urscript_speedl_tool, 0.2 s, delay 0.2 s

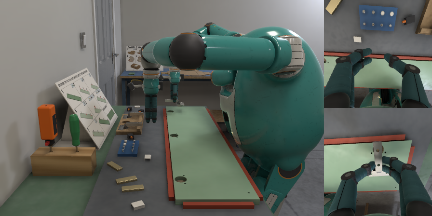R 68 358 1432, 0 100 0, -1 0 100, 10, tips 0 -13 145, 12 15 146, -12 15 146. L -37 314 987, 0 100 0, -2 0 100, 28, tips 0 23 145, 12 -22 146, -12 -22 146. Base. Camera 461, 0 27 96, 100 -1 0

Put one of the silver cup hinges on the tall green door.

speedl(in_tool([0.090, -0.002, 0.022, -0.05, -0.02, -0.01]), a=5) # right
rq_move(255) # right
set_thumb([0.000, 0.000, 0.000]) # right
set_index([0.000, 0.000, 0.000]) # right
set_middle([0.000, 0.000, 0.000]) # right
speedl(in_tool([0.000, 0.000, 0.000, 0.00, 0.00, 0.00]), a=5) # left
rq_move(197) # left
set_thumb([0.000, 0.000, 0.000]) # left
set_index([0.000, 0.000, 0.000]) # left
set_middle([0.000, 0.000, 0.000]) # left
set_base([0.000, 0.000, 0.00])
